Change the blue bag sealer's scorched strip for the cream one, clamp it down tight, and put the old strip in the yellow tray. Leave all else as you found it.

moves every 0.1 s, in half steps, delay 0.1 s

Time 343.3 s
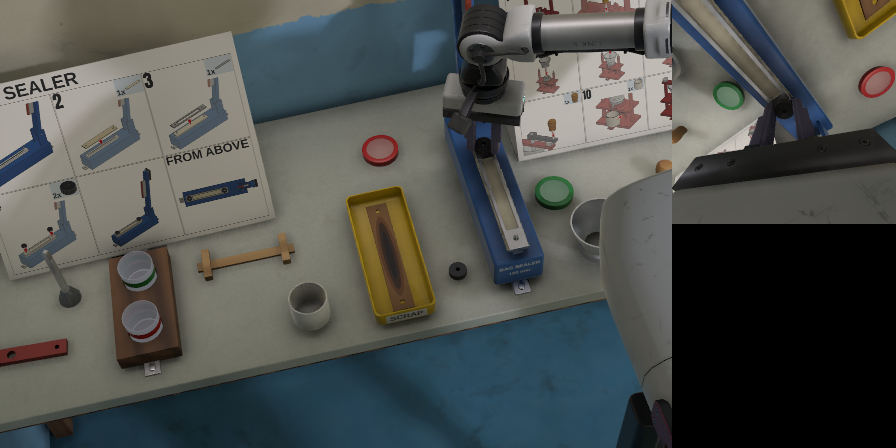C553 R520825516500600500406500534025e605751488

R501502499499612501500
R501502499499614501500
R501502499499610501500
R501502499500592500500
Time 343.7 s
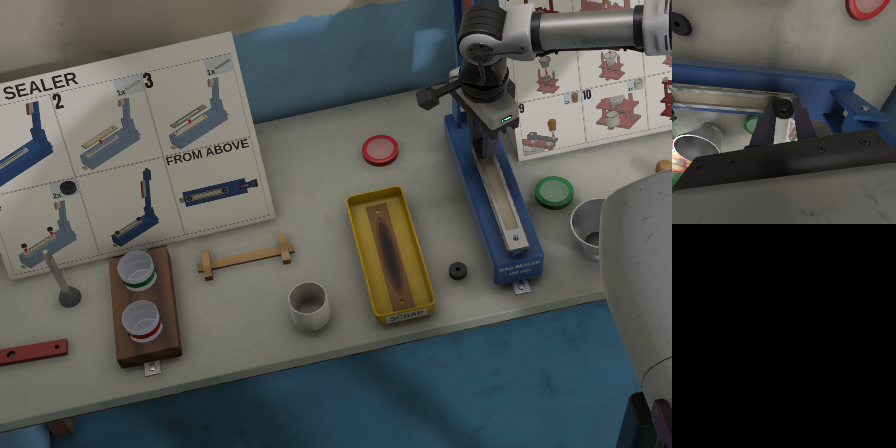C553 R520825516500600500467500594025e605749488

R501502499500574500500
R501502499500564500500
R501500499499556501500
R501500499499536501500
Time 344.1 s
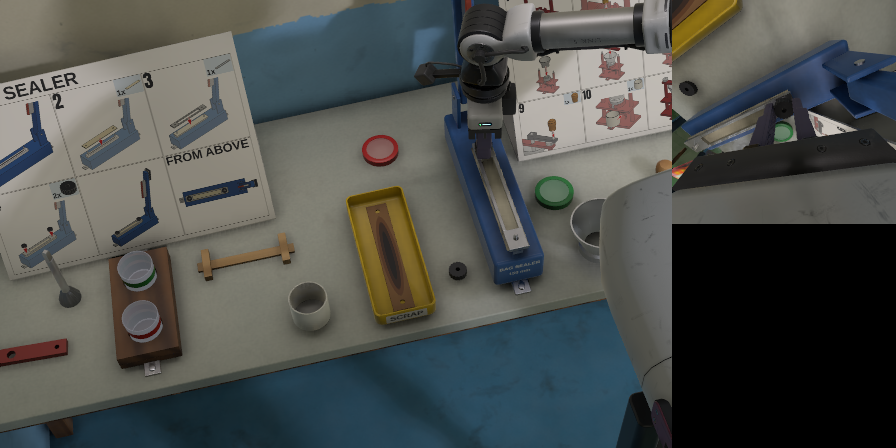C553 R520825517500600500510500600024e604748488

hold
hold
hold
R500500497499514499500e499506501
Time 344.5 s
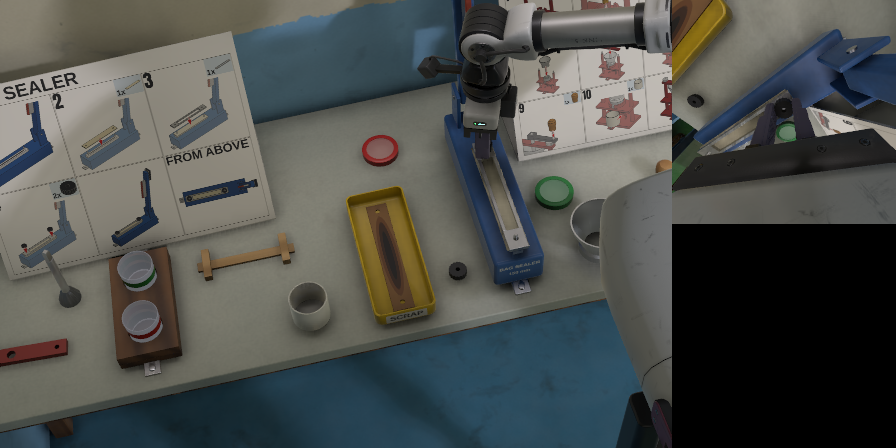C553 R520825517500600500519500598023e605748488

R500500497499526499500
R499500499500534500500
R499500499500532500500
R499500499500522500500
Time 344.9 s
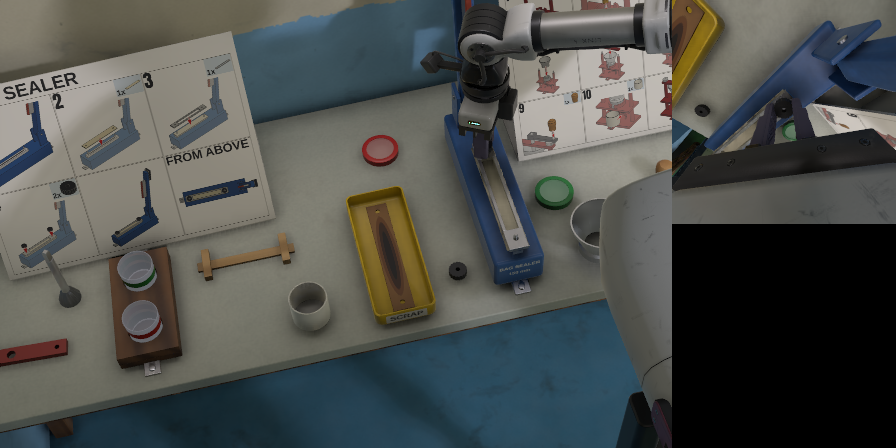C553 R520825517500600500535500594023e605748488

hold
hold
R500500497500504500516
hold
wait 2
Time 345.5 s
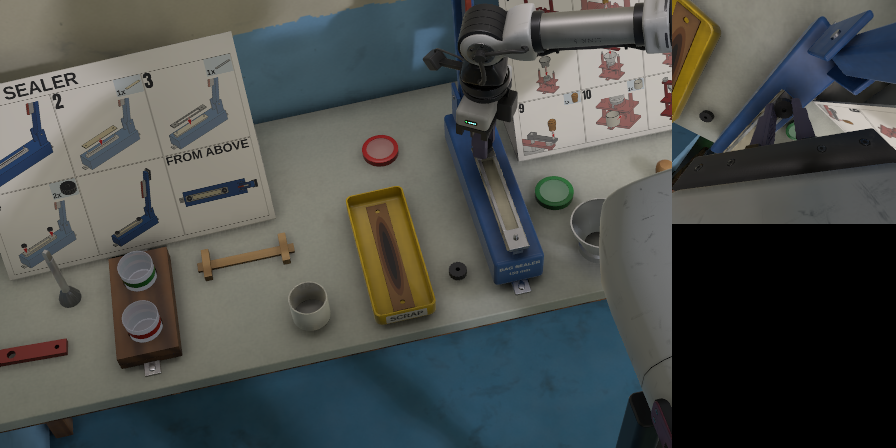C553 R520825517500600500540500592023e604748488

hold
R500500500
hold
hold
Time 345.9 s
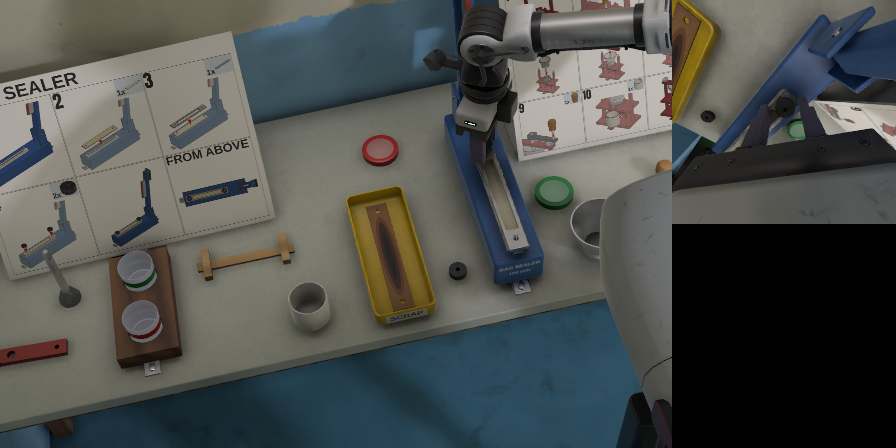C553 R520825516500600500541500591039e604748488

hold
R500486500
R499472496500498500500
R491470475500486500500
R486478451500474500500
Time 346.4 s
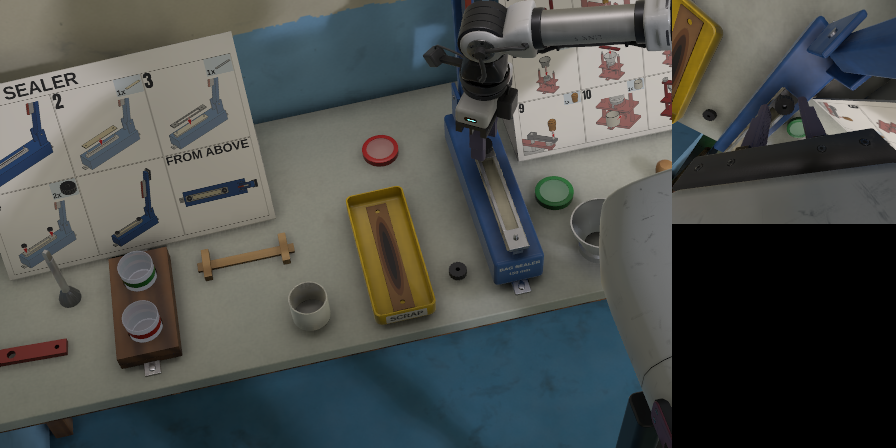C553 R520822516500600500541500591039e605746488

R478488431500466500500
R476496419500462500500
R474500414500460500500
R475500412500460500500
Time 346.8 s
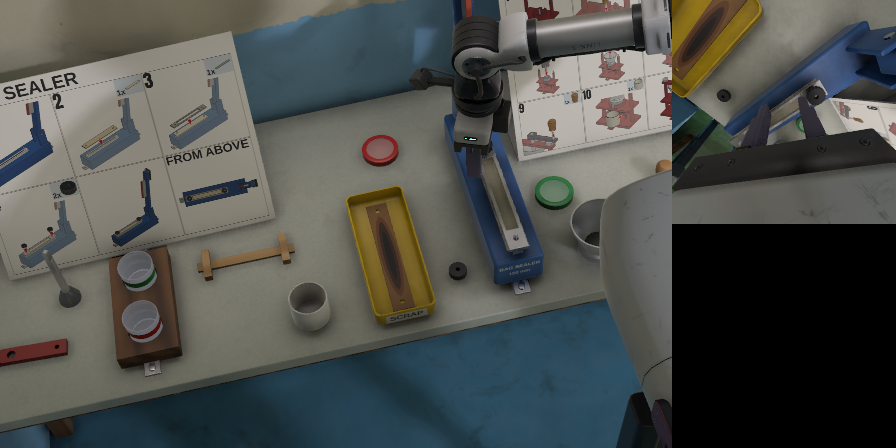C553 R516819503500600500519500598039e604744488

R475502415499460499500
R475506418497460500503
R477520426499460501500
R481534437500462500500
